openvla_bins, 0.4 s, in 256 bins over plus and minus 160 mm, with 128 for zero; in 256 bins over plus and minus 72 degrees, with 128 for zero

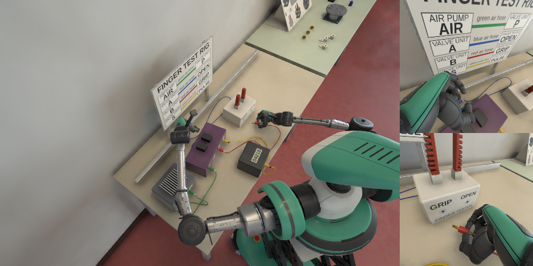R 326 -51 1374, -41 54 74, -2 -82 58, 1, tips 18 34 106, 18 57 108, 7 45 63, -10 43 56, -22 42 51. L -29 -33 1129, 56 9 83, 68 53 -51, 12, tips 18 -28 106, 17 -66 108, 7 -44 74, -10 -40 66, -21 -39 60. Base. Camera 1185, -5 -53 -85

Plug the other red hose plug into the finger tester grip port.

127 129 102 127 146 168 0 128 128 128 128 128 128 128 128 128 128 128 128 128 128 128 128 128 128 128 128 128 31 128 128 128 128 128 128 128 128 128 128 128 128 128 128 128 128 128 128
